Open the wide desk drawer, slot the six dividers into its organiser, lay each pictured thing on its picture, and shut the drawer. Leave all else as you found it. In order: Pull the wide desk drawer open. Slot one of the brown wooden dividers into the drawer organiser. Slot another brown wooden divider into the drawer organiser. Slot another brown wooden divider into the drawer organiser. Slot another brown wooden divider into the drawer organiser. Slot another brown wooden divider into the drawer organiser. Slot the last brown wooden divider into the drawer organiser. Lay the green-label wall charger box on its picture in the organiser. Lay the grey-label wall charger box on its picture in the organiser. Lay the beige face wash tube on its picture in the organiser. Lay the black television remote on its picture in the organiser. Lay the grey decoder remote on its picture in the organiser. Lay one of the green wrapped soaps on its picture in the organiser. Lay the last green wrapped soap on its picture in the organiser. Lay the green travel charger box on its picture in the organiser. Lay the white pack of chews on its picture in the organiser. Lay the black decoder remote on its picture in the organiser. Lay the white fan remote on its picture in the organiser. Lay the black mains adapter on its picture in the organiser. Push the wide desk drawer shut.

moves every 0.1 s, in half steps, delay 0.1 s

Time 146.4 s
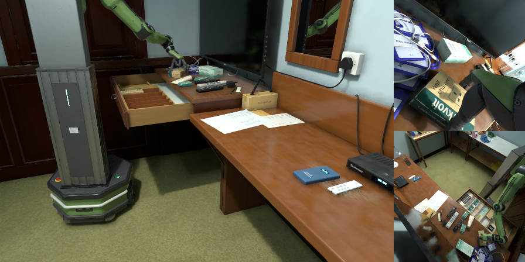C524 R469596750494599485593500464094t515492624i524601626m506600625r490540566e420527700

Rm500495500
Rt500505501i500501500m500499500
Rt500514502i500496501m500496500r500500498
Rt500522503i499492502m500492500r500500497
Rt500521502i499491502m500488500r500500497
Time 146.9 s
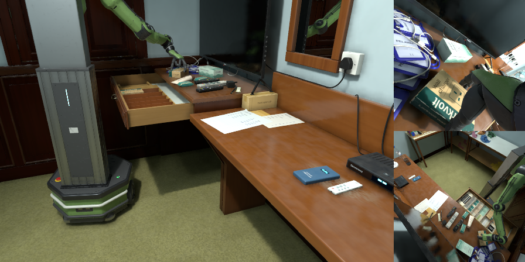C524 R469596750494599485593500464089t515496625i524601626m506598625r490540565e420527700

Rt500520502i500491502m500486500r500500497
Rr500500497
Rr500500497
Rr500500497
hold
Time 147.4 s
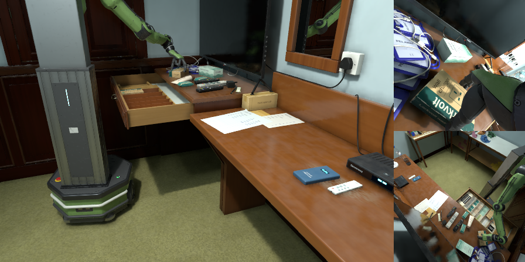C524 R469596750494599485593500464086t515497625i524599626m506597625r490540560e420527700

R497496501r500501498
R499476502495500501500
R499452502489498503500
R493432508486492504500r500501499
R484432511484484507500
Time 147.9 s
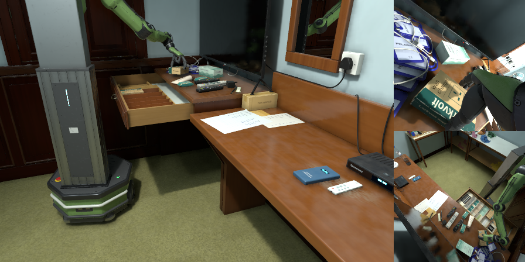C524 R469590750493598480594499465086t515497625i524599626m506597625r490541557e421526700

R468454519487472511500
R456484523490460513500r499501499
R445502523493452512500
R443506522493450512500
R442506519494450510500
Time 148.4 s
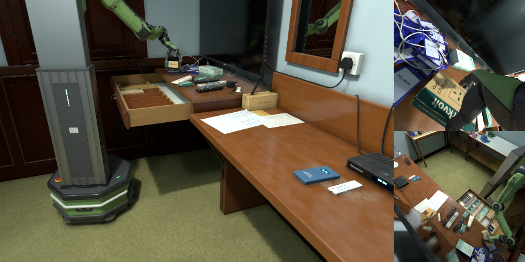C524 R459582754493595469600506496086t515497625i524599626m506597625r489543556e421527698

R441506518494450510500
R437504516494448510500
R436502514495448509500
R437504509495450509500
R436504507496450507500
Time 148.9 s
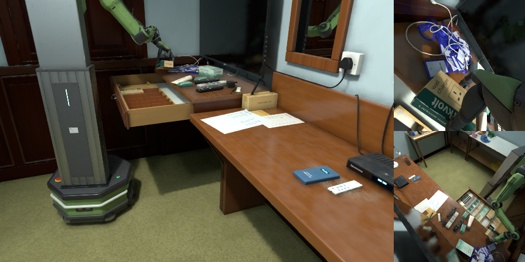C524 R444583758502592462590515541086t515497625i524599626m506597625r489543556e418533692

R436506507496450507500
R434510506496448507500
R433514503497448505500
R434516501500450504500
R436520499500450504500
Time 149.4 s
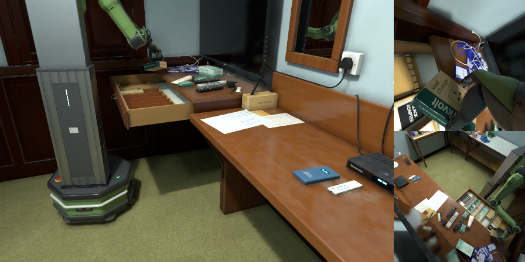C524 R426586758517592463558521579086t515497625i524599626m506597625r489543556e411540683

R433526500502450504500
R429532498504450505500
R429534498507450504500
R426534496508450502500
R425532493511452502500
